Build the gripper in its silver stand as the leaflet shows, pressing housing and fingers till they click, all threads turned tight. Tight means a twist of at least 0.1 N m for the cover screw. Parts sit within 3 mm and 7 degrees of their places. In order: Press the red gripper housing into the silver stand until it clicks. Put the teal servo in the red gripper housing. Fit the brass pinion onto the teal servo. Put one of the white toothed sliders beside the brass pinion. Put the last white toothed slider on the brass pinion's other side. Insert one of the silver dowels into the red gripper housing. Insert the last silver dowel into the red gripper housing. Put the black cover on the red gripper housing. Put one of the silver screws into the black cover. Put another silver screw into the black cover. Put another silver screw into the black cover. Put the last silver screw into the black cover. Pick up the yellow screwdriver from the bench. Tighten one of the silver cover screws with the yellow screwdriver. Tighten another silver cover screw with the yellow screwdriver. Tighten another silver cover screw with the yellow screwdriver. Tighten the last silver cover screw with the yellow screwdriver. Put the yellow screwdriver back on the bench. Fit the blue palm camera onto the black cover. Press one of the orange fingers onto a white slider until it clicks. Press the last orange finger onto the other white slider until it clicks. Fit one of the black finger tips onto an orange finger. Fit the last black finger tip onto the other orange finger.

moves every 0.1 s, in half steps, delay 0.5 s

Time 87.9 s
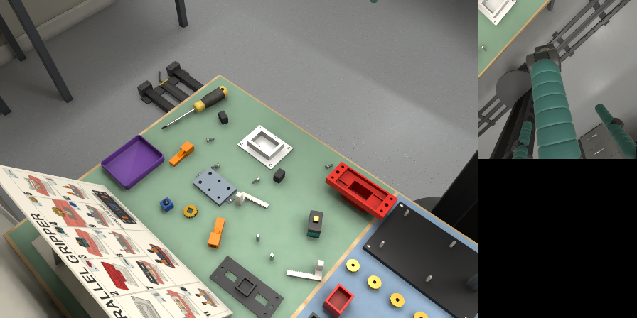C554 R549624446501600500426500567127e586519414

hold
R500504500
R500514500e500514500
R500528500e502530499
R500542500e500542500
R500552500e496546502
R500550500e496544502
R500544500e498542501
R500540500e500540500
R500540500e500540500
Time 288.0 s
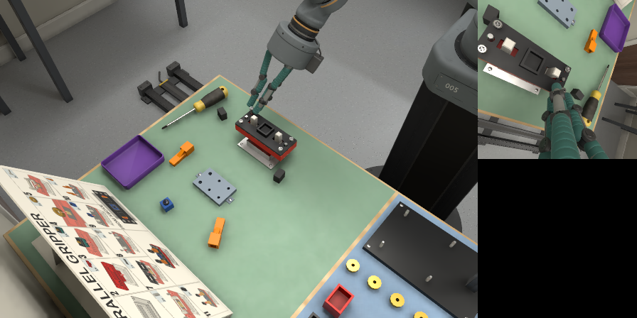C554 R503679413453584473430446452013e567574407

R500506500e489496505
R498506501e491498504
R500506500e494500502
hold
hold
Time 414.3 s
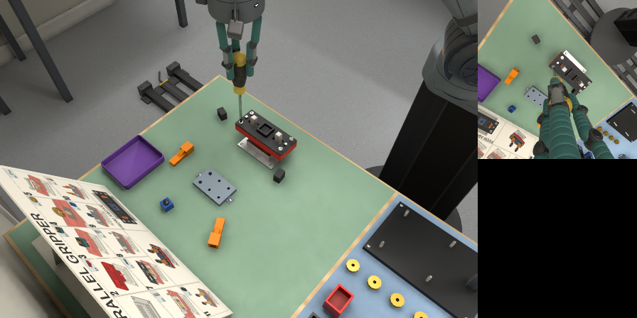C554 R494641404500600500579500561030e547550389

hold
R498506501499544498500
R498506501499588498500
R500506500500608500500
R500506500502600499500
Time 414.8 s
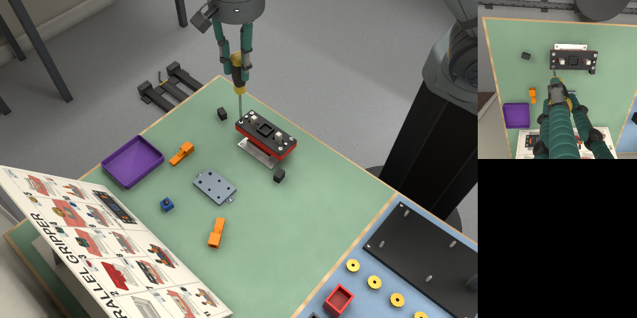C554 R494640404500600500600500504030e548551388

R500506500502564499500
R498506501502526499500
R501506502500506500500
hold
hold
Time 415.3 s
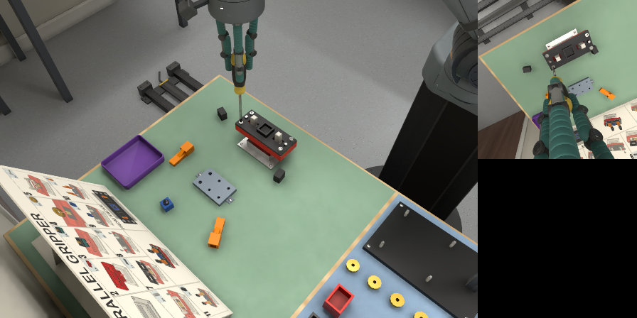C554 R494640404500600500585500447030e548552388

R498506501502544499500
R499506503501588497500e500518496
R499506503501606497500
R501504502502600499500
R503504501502566499500
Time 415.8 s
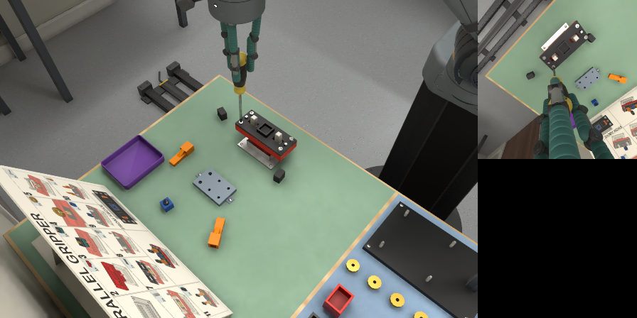C554 R494640404500600500573500432030e548552388

hold
hold
hold
R501504502502494499500
R501500502502484499500
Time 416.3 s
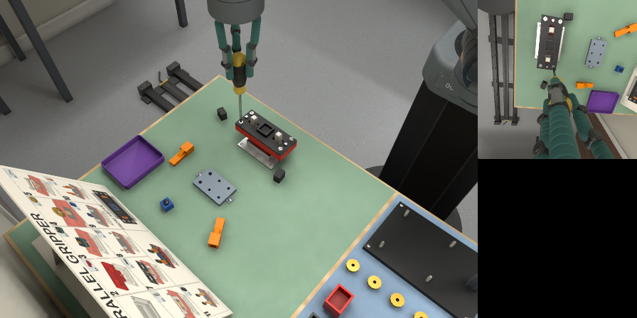C554 R494641404500600499510499400030e548555387

R500490500502486499500
R501476497502488499500
R503474492500456500500
R506482489500414500500
R511488480500394500500
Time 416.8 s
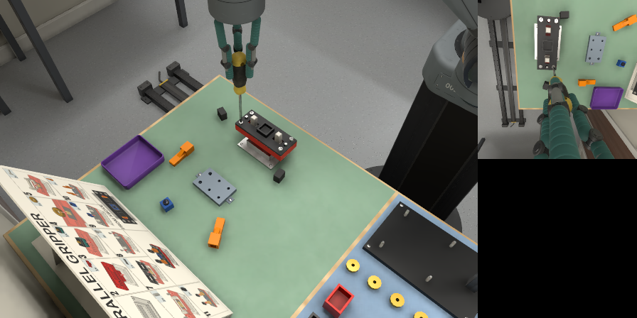C554 R494641404500600499509499400030e548555387

R517488473500392500500
R523486462500392500500
R529488455500390500500
R532490452500392500500
R532494452497392499500
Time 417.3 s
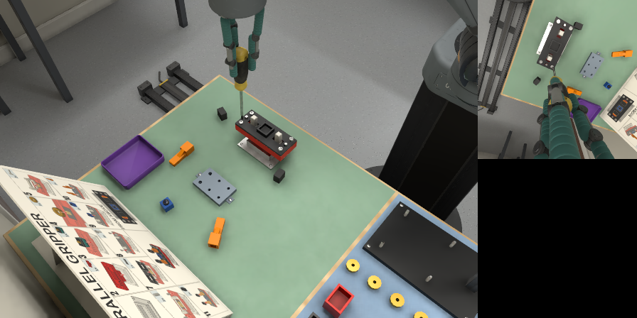C554 R495636403500600500553500415030e549552386

R532496452499390498500
R532500452500392500500
R532502452500392500500
R532504454500390500500
R527506460499392498500
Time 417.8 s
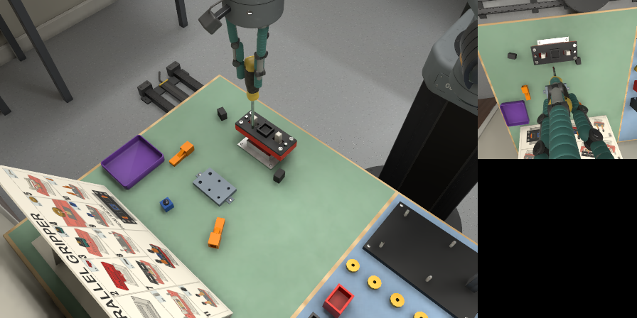C554 R502633392500600501600500499030e557546381

R522508469499392498500
R513510479499392498500
R508510488498398501500
R505504496498436501500
R502500499
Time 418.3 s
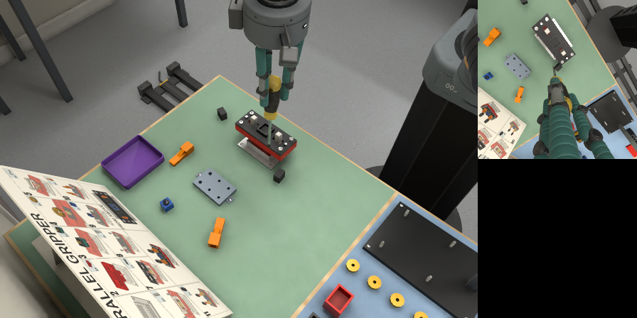C554 R511634379499600501553500585030e565542374

hold
R500500500
R502500504
R507502517
R513504531500502500500
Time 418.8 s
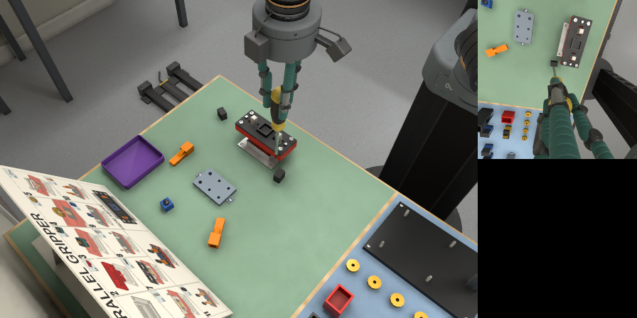C554 R513636375500600500477500597030e568540373

R516506539500504500500e510502509
R515506535500506500500
R510506519502506499500
R503506507
hold
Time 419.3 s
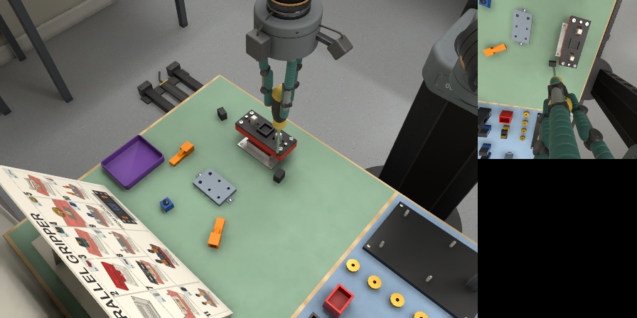C554 R514636377500600500477500597030e568540374

R500502500
hold
hold
R498500501
R497502503
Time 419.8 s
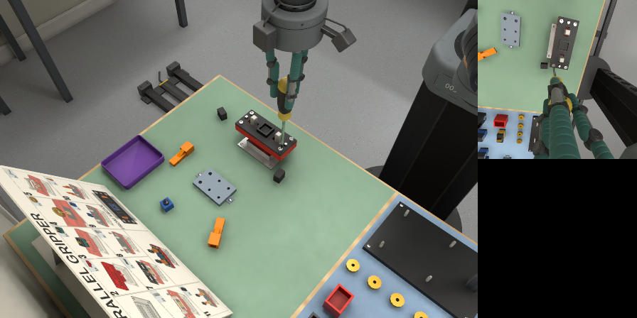C554 R517638383500600500481500598030e570540375

R497508503
R498512501500510500500
R500510500500550500500
R500504500500592500500
R500504500500612500500
R500504500500618500500
R501504502500618500500
